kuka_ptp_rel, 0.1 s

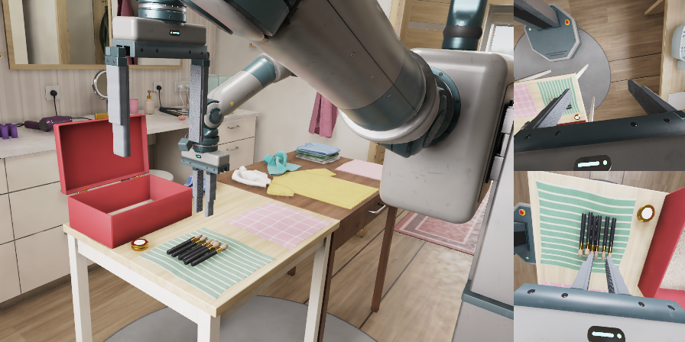R joints 100 -5 -120 82 -73 62 -10, 568 125 108, 0 0 -100, 100 0 0, 28. L joints 15 109 8 129 119 -96 38, 338 468 393, 1 0 -100, 1 100 0, 128. Torso joints 735. Base. Camera -111 859 534, 55 -78 -30, -80 -59 7

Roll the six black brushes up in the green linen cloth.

R: PTP_REL {A1 -0.62, A2 1.01, A3 -0.33, A4 -0.91, A5 -0.41, A6 -0.08, A7 -1.64}
L: PTP_REL {A1 0.17, A2 -0.10, A3 -0.12, A4 -0.01, A5 -0.04, A6 -0.10, A7 -0.02}
